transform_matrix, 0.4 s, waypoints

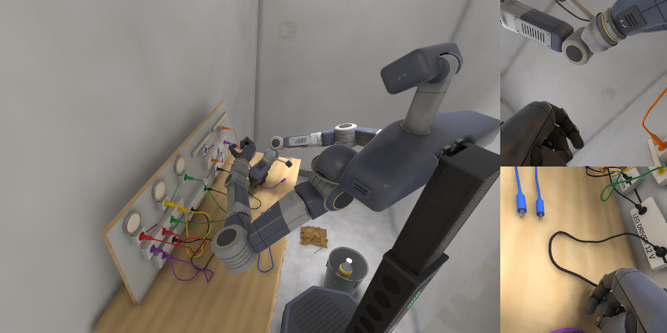R 564 103 14, 14 3 -99, -21 98 0, 12, tips 17 28 106, 17 66 107, 7 43 74, -10 40 66, -21 39 59. L 575 207 297, 98 -5 19, 5 100 0, 11, tips 17 -28 106, 17 -65 108, 6 -43 75, -10 -40 66, -21 -39 59. Base. Camera -244 697 878, 67 -45 -59, -55 -84 2
right matrix: -0.968 -0.209 0.138 0.564 -0.207 0.978 0.028 0.103 -0.141 -0.002 -0.990 0.014; gripper: 0.012; thumb: 0.017 0.028 0.106; index: 0.017 0.066 0.107; middle: 0.007 0.043 0.074; ring: -0.010 0.040 0.066; little: -0.021 0.039 0.059
left matrix: 0.190 0.053 0.980 0.575 -0.011 0.999 -0.052 0.207 -0.982 -0.001 0.190 0.297; gripper: 0.011; thumb: 0.017 -0.028 0.106; index: 0.017 -0.065 0.108; middle: 0.006 -0.043 0.075; ring: -0.010 -0.040 0.066; little: -0.021 -0.039 0.059
base: 0.000 0.000 0.000

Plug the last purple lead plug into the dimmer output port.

right matrix: -0.984 0.113 0.138 0.561 0.112 0.994 -0.021 0.059 -0.139 -0.006 -0.990 0.072; gripper: 0.011; index: 0.018 0.066 0.108; middle: 0.006 0.043 0.074
left thumb: 0.018 -0.029 0.107; index: 0.018 -0.065 0.108; middle: 0.006 -0.043 0.074; ring: -0.010 -0.041 0.065
